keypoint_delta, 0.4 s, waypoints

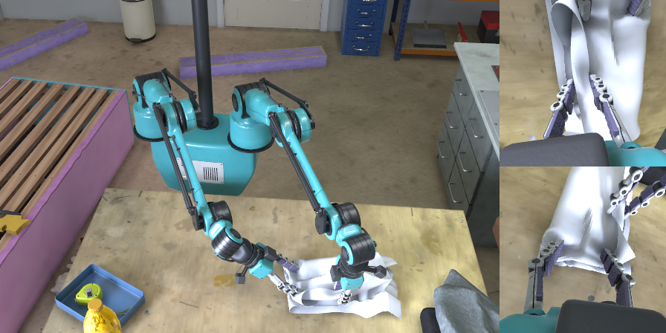R 125 1268 1008, 74 67 5, 7 0 -100, 75. L 248 1252 948, -3 97 24, -15 -24 96, 30. Camera 1291, 0 64 77, 100 0 0

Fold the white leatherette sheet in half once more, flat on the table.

R500506499498501498499501507 L513489486511516454510497460
